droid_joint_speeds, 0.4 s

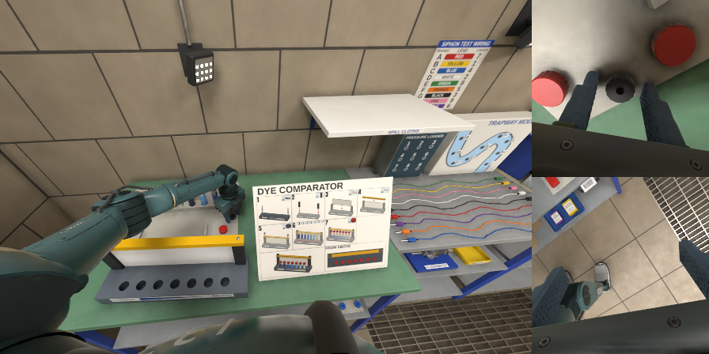R joints -66 48 21 135 -149 52 -152, 201 -368 864, 33 1 -94, -2 -100 -1, 110. L joints 55 30 -71 55 65 -74 88, 551 276 823, 0 1 -100, 91 -42 -1, 43. Torso joints 501. Base. Head 15 40. Camera 111 22 1438, 74 20 -64, 26 -97 0

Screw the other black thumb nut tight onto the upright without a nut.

[0.00, 0.00, 0.00, 0.00, 0.00, 0.00, 0.00, 0.00, 0.00, 0.00, 0.00, -0.01, 0.00, 0.00, -0.01, 0.98, 0.000, 0.000, 0.000, 0.000, 0.00, 0.00]
